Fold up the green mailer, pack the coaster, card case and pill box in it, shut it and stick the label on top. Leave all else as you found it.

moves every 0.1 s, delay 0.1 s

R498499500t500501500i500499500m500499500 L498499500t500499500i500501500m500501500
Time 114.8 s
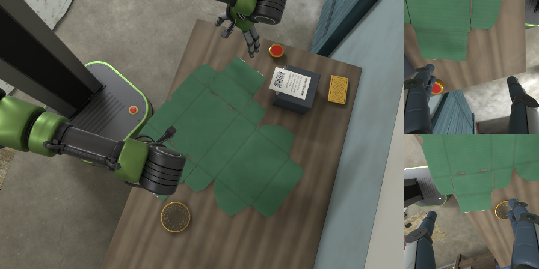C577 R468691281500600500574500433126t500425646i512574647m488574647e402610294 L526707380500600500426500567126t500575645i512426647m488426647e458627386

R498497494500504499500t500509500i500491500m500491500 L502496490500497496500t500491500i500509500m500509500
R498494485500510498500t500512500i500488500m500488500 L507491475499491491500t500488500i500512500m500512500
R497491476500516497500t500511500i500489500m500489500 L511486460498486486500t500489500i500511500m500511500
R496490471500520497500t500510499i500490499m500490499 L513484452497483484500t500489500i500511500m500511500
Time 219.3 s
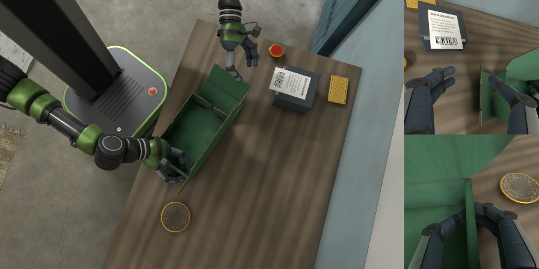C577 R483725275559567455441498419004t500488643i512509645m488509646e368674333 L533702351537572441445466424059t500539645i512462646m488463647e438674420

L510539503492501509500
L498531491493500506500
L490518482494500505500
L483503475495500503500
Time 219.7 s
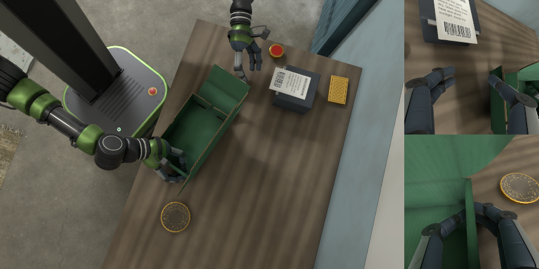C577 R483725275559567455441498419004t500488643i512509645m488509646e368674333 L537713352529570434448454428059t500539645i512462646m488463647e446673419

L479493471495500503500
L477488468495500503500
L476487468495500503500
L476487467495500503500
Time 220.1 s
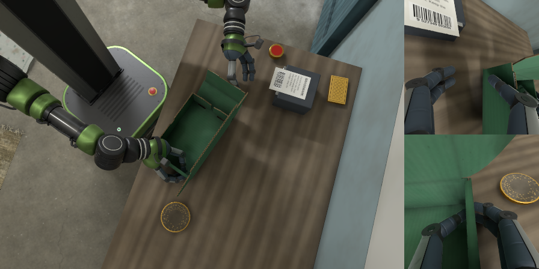C577 R483725275559567455441498419004t500488643i512509645m488509646e368674333 L530712343527567431450448431059t500539645i512462646m488463647e443674419

L476488467495500504500
L475492467495500504500
L475497467495500504500
L475502467
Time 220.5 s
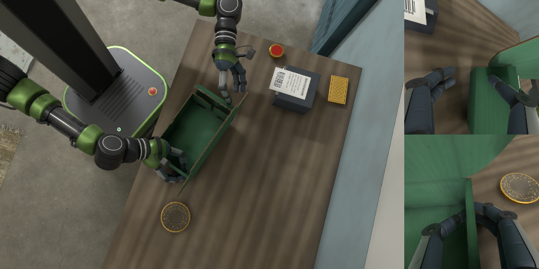C577 R483725275559567455441498419004t500488643i512509645m488509646e368674333 L523708332524564427452443434059t500539645i512462646m488463647e440674419

L476506467
L477509468502500498500
L478510471505500496500
L484508480
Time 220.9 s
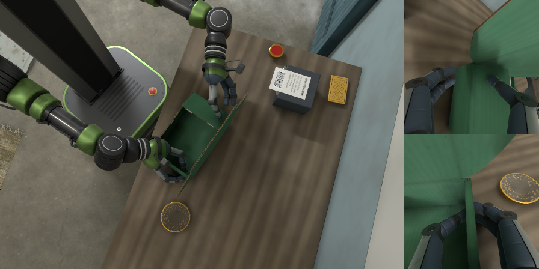C577 R483725275559567455441498419004t500488643i512509645m488509646e368674333 L515710322524564427453442434059t500539645i512462646m488463647e438674419

L491504489
hold
L499501498
hold
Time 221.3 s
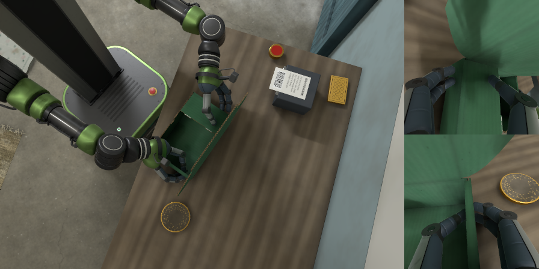C577 R483725275559567455441498419004t500488643i512509645m488509646e368674333 L512711318525565429451445432059t500539645i512462646m488462647e437674419

hold
L498505498507500495500t500496500i500504500m500504500
L497509497513500491500t500495500i500505500m500505500
L496512497518499487500m500501500
L497513497519499486500t500495500i500505500m500499500
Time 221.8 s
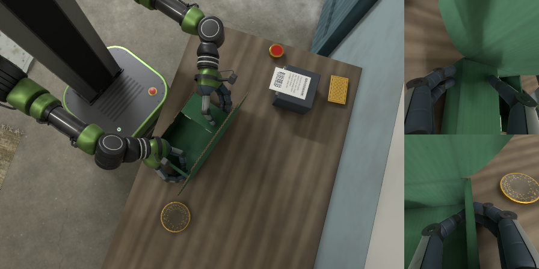C577 R483725275559567455441498419004t500488643i512509645m488509646e368674333 L512713318528568432449451429056t500537646i512465646m488464647e437674419

L498513498519499487500t500495500i500505500
L499513499517499488500t500501500i500505500
L500512499515500489500t500502500i500505500
L500512500514500490500i500505500
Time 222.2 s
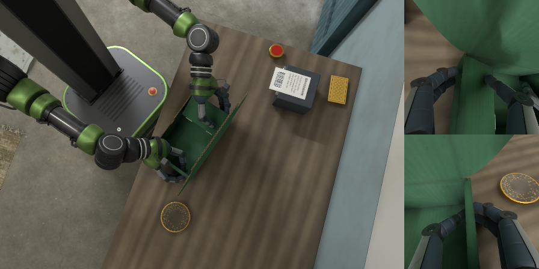C577 R483725275559567455441498419004t500488643i512509645m488509646e368674333 L512717318539576447445474421050t500533646i512470646m488463647e436674418

L501512500513500491500i500505500
L500512501511500493500i500499500
L501512502509500494500t500493499i500503499m500505499
L501511502507500495500
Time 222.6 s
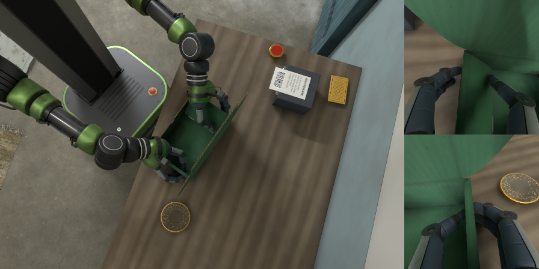C577 R483725275559567455441498419004t500488643i512509645m488509646e368674333 L512721318547578458443491419051t500536645i512474647m488463647e437674417

L503508503503500498500i500503499
L503505504499500501500t500495500i500504500m500504500
L503503505497500503500t500496500
L502502504497500502500t500496500i500503500m500503500
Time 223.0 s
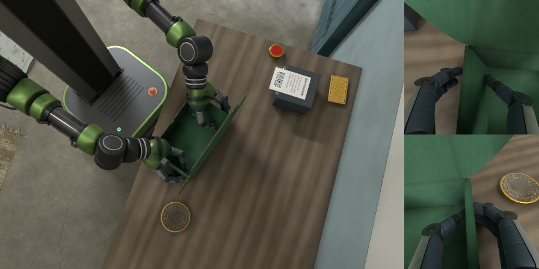C577 R483725275559567455441498419004t500488643i512509645m488509646e368674333 L513723319549578462442496418042t500531645i512476646m488468646e437674417

L501501502t500494499i500504500m500504500
Lt500493499i500504500m500504500
Lt500492498i500505499m500505499
R500500500500500500500 Lt500491498i500505499m500505499
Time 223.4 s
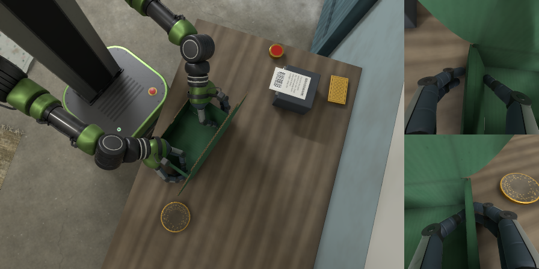C577 R483725275559567455441498419004t500488643i512509645m488509646e368674333 L513724320548578460443493418035t500528645i512481646m488472646e437674418

Lt500491498i500506499m500506499
R500500500 Lt500492498i500506498m500505499
Lt500492498i500508498m500505499
Lt500492498i500510497m500505499
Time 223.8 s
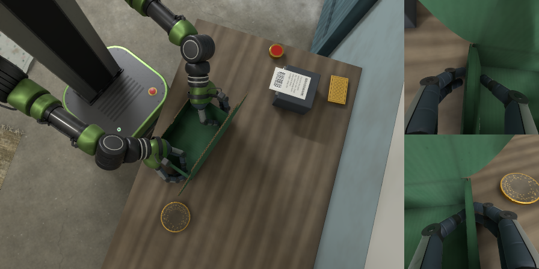C577 R483725275559567455441498419004t500488643i512509645m488509646e368674333 L513724320548578460443493418025t500522644i512483646m488478645e436674418

Lt500491498i500511497m500505499
Rt500512495i500490496m500489495 Lt500490497i500512496m500504499
R498502501499499499500t500515493i500487495m500486494 L499500500501500499500t500489497i500513496m500505499
R497504501499499497500i500486494 L499500501503500498500t500488496i500514495m500505499
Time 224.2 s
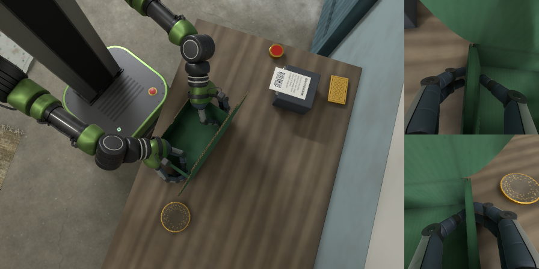C577 R483725275559567455441498419004t500488643i512509645m488509646e368674333 L513724320548578460443493418021t500521644i512483646m488482644e436674418

R497505501t500516493 L498500501504500498500t500488496i500515495m500506499
L498500501505500497500t500487496i500516495
L499500501502500499500t500486495i500517494m500507498
R497505501 L500500502497500502500t500485495i500518494m500508498
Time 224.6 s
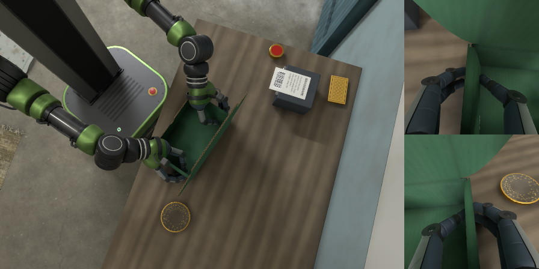C577 R483725275560566455441498419004t500488643i512509645m488509646e368674333 L513724320550579463443498418020t500520644i512484646m488483645e436674418

R497505501499499498500 L501499502493500505500t500484494i500519492m500508497
L501499503491500507500t500483494m500509497
L501498503490500507500t500482493
L501498503489500508500t500481493i500518493
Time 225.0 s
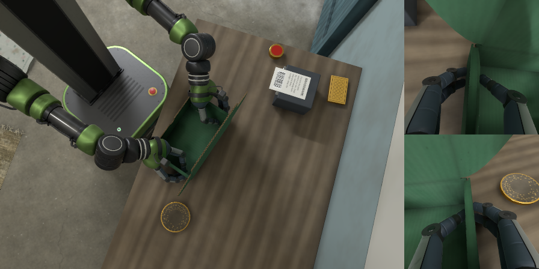C577 R483725275560566455441498419004t500488643i512509645m488508646e368674333 L513724320546578458443489418019t500521644i512486646m488484644e436674418

L501498502489500507500t500482493i500516493
L501497502488500508500t500490496i500511496m500503499
L500497501491500506500t500492497
L500498501t500492497i500510496m500504499
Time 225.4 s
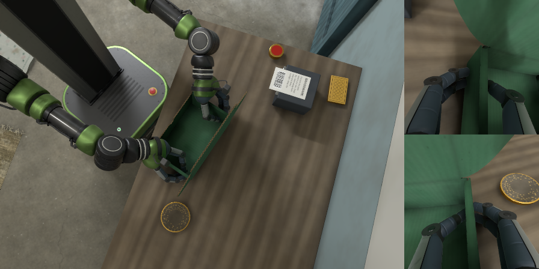C577 R483725275560566455442498419004t500488643i512509645m488508646e368674333 L514724321539576449445475420012t500516643i512489644m488485644e436674419

Lt500489496i500511496m500506498
Lt500487494i500512495m500508497
Lt500486494
Lt500484494i500514495m500509497
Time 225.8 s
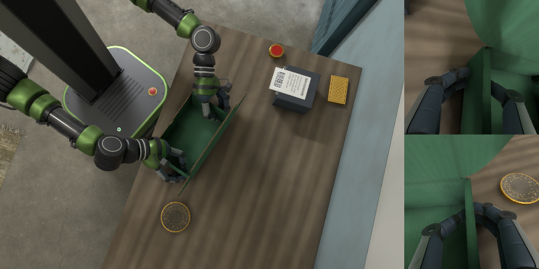C577 R483725275560566456442498419004t500488643i512509645m488508646e368674333 L514723321538576446446471421011t500516643i512490644m488486643e436674419

Lt500485494
hold
Lt500487495i500515494m500510497
L498500499501501499500t500492497i500510496m500507498
